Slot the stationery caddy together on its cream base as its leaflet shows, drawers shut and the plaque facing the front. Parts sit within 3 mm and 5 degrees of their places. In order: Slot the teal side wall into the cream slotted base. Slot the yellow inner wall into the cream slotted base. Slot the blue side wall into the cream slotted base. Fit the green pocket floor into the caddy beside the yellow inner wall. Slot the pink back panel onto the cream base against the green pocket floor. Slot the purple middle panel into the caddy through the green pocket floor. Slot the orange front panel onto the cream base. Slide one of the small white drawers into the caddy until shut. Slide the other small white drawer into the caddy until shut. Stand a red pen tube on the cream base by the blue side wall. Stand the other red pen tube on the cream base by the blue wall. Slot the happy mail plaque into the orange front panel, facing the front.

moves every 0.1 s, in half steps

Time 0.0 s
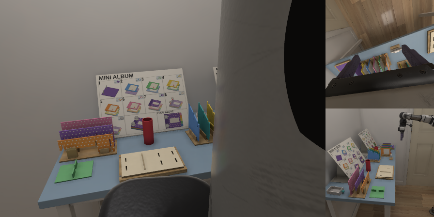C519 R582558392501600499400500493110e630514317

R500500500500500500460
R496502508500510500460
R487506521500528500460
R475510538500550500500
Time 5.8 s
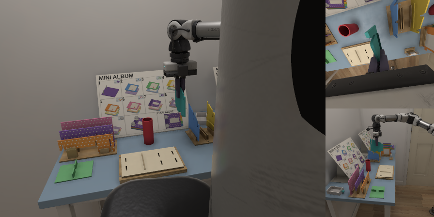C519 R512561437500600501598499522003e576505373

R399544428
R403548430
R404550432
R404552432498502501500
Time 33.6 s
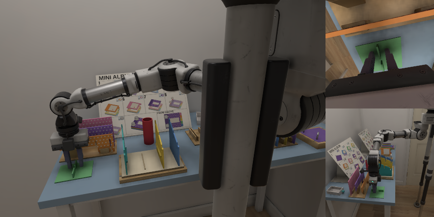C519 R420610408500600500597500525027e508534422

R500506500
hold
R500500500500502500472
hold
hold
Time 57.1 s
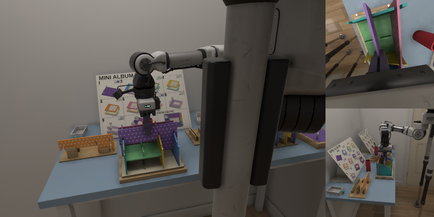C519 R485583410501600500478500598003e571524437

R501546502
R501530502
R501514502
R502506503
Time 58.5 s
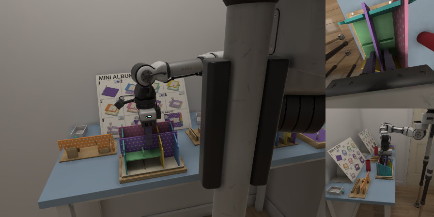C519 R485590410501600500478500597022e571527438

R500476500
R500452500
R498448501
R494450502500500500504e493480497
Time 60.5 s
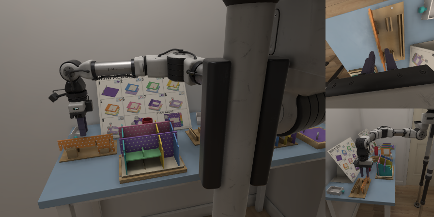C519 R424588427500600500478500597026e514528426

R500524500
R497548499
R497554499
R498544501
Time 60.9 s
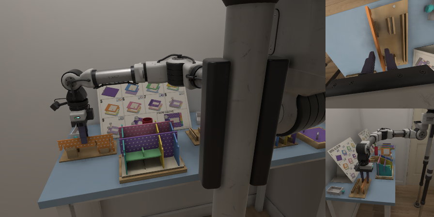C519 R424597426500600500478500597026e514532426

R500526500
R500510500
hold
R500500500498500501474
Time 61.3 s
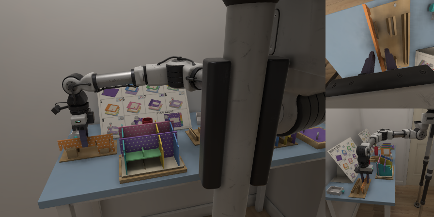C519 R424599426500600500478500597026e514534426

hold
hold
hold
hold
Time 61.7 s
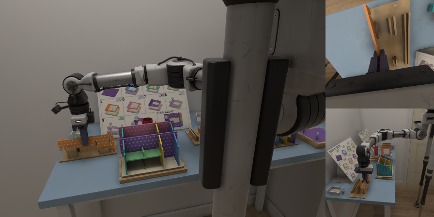C519 R424599426500600500478500597003e514534426

hold
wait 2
R500474500
R500450500
R502438499
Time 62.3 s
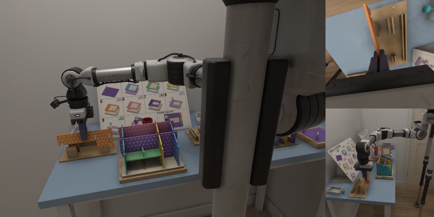C519 R424592426500600500478500597003e514531426

R503436501
R510434501
R524432501
R556424501
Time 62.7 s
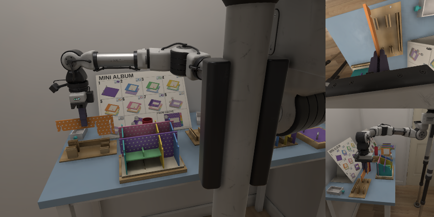C519 R428577427499600500478500598003e517524426

R585420498e576464531
R604426491499500498500
R615440481
R619454469
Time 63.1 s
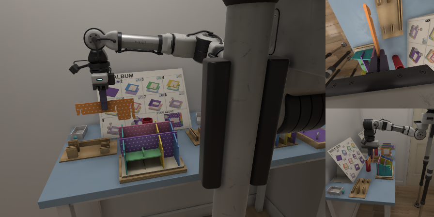C519 R451562424499600500478499598003e537516433

R618464457501500497500
R615478442499500496500
R611490428
R601510418
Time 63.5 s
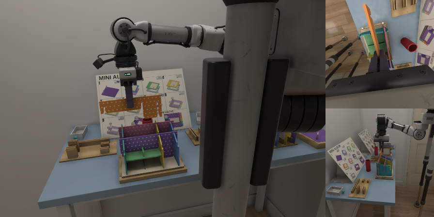C519 R475558411500600501478499598003e559512435

R588530415
R563550432
R539562454
R518556476
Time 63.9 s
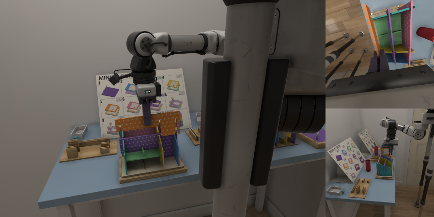C519 R487569398501600501478500598003e568514436

R505538489
R501520497e498518504
hold
R500500500
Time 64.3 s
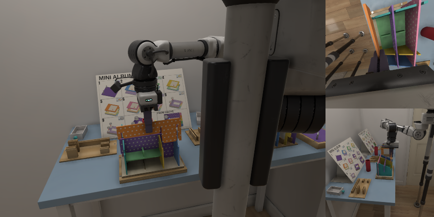C519 R487572397500600500478500598003e568518436

hold
R500500500
R501506502
R502512503
R499514503
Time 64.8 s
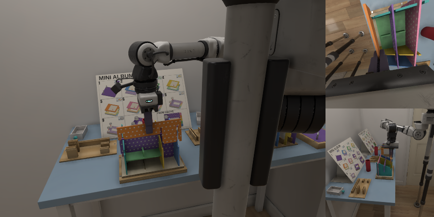C519 R488574398500600500478500598003e569518436

R498512501
R500512500
R500512500
R500514500
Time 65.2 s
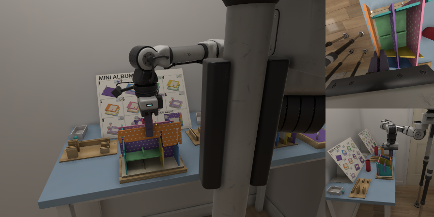C519 R487577398500600500478500598003e569520437

R500520500
R500532500
R500546500
R502560499
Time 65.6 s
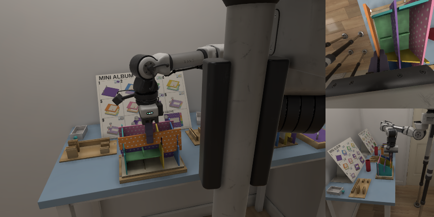C519 R487582398501600500478500598003e568523437

R502564499
R501550502
R501532502502502499500
R501516502
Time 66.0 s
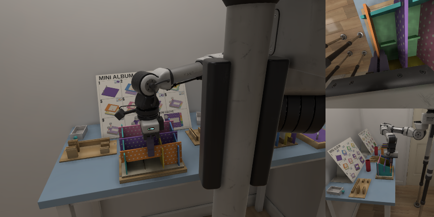C519 R487594397500600500478500598003e568528438

hold
hold
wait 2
R502500503501500497519
hold
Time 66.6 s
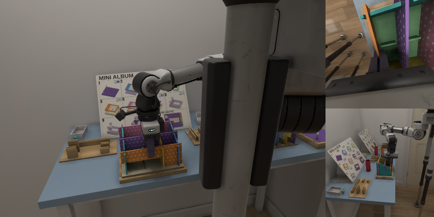C519 R488595397499600500478500598003e568528438

R499500503
hold
hold
hold
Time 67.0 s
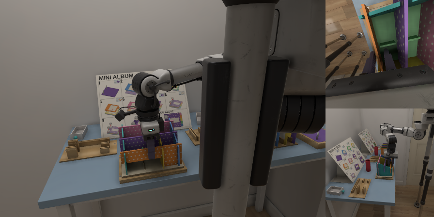C519 R487595398500600500478500598022e568528438

hold
hold
R500476500
R500450500
R502432499
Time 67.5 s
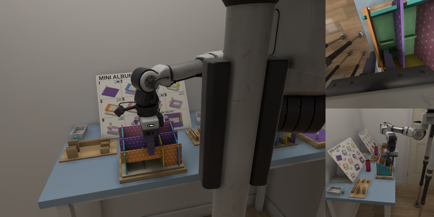C519 R487589398500600501478499598022e568525438

R502428499499500498540
R503436505500498500540
R511446517500494500540
R530452545500482500540
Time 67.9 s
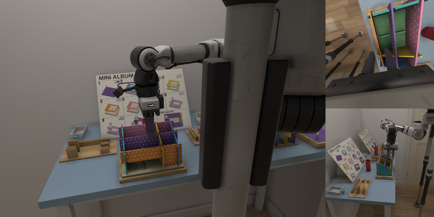C519 R488577399500600501477499597026e571518436

R547458574500472500539e574512489
R561472594500466500500
R567488604500462500500
R570500609500460500500
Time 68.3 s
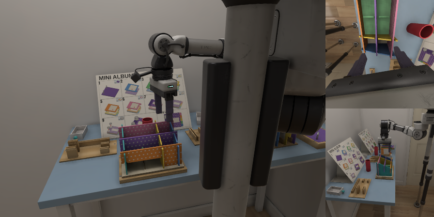C519 R501569419500600500453500588072e589523433

R570506609502460499500e577498468
R570512609502460499500e567492467
R570516609502458499500e554510473
R569524608500458500500e546530479
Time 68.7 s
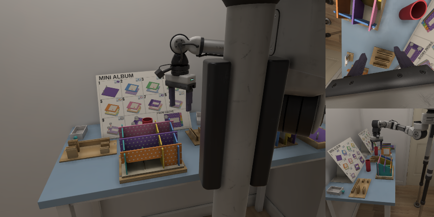C519 R516571442500600500429500570072e604525426

R569528608502460499500
R568530606502462499500
R568532606503460501500
R567538604503460501500
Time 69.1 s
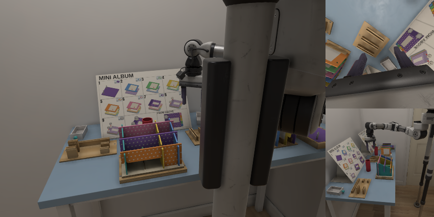C519 R530576462500600499413500549072e611531423

R566544603502462499500
R560550597502464499500
R553556587503468501500
R536552560503478501500
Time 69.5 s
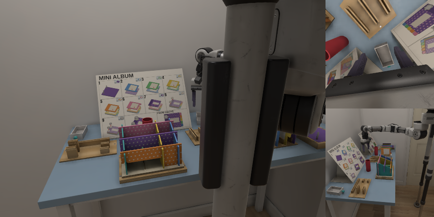C519 R544586484500600499403500523072e610536424

R519542533502488499500
R506524513
R501508504502498499500
hold
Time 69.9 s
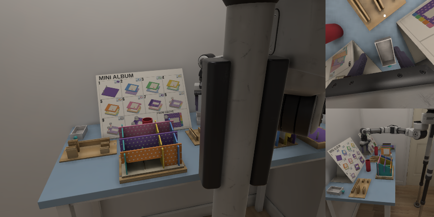C519 R548594490500600500401500515072e609538424

hold
hold
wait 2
R497500499
hold
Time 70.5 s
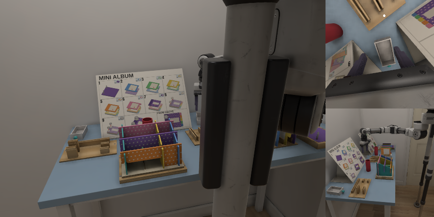C519 R548594490500600500401500515072e609538424

hold
hold
R496512519500498500500
R493524540500496500500
R489532555500494500500
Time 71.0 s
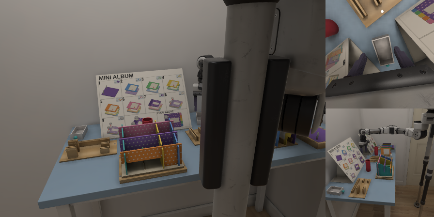C519 R547595493500600500401500514072e606539426

R489534560500494500500
R492542546
R496550529503498501500
R499548513503498501500
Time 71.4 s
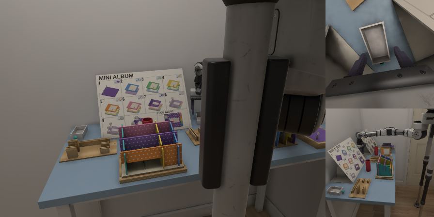C519 R545606504500600500401500510072e597543431

R501540504
R501522502
R500508500
hold
R500500500500500500497
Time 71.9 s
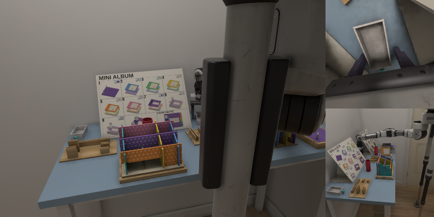C519 R545611505500600500400500510072e596546431

R500500500500500500496
hold
R500498500500500500497
hold
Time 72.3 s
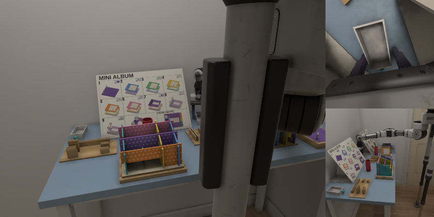C519 R545611505500600500400500510065e596546431

R500500500500500500497
hold
R500500500500500500497
R500500500
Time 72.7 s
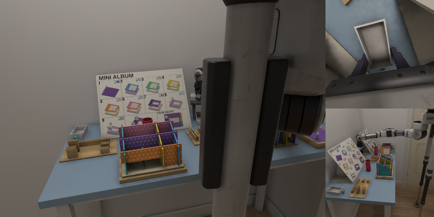C519 R545611505500600500400500510059e596546431

R500500500500500500497
hold
R500500500500500500497
hold
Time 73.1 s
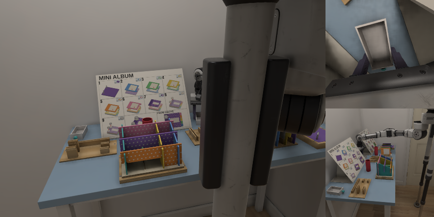C519 R545611505500600500400500510054e596546431

R500500500500500500497
hold
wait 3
R502478489
R505454475
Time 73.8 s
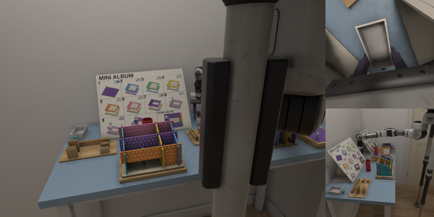C519 R545608503500600500400500510053e597545430

R509436460
R508432451e543478478
R504440459498502501500e531482484
R496450469497508499500
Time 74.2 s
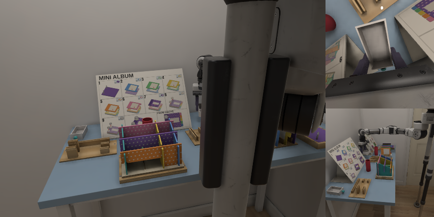C519 R547594494500600501401499511053e606540426

R481442457497522499500
R466430438498540501500
R454430417498556501500
R444438402497566499500
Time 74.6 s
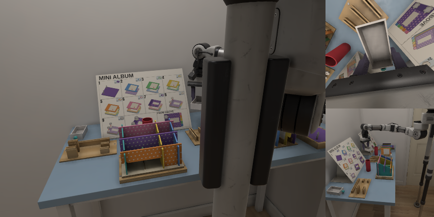C519 R539580480500600501410500543053e609533424

R439448394497572499500
R438456390498574501500
R437460388498576501500
R434464387497576499500
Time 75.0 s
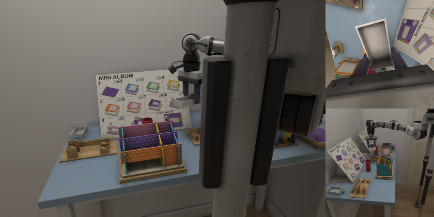C519 R525570456500600501447499585053e609526424

R434470387497578499500
R433472386498578501500
R435476385498578501500
R434478383498578501500
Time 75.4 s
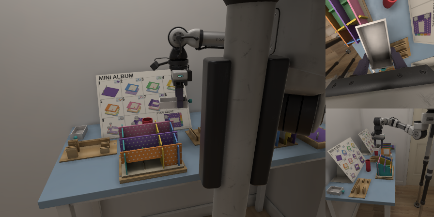C519 R512564431501600501502499600053e602516426

R432482384498580501500e440448514
R432486384497580502500
R434490383497580502500e417464517
R434494383498580501500e401492528
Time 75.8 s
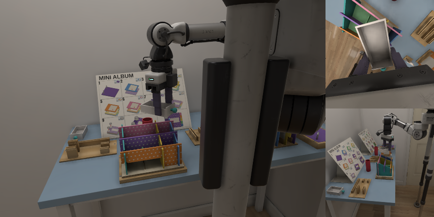C519 R498562406501600501559499581053e587505429

R432502384498578501500e389494524
R433510386498578501500e380498518
R439522394500574500500e374518517
R448536407500564500500e385518507
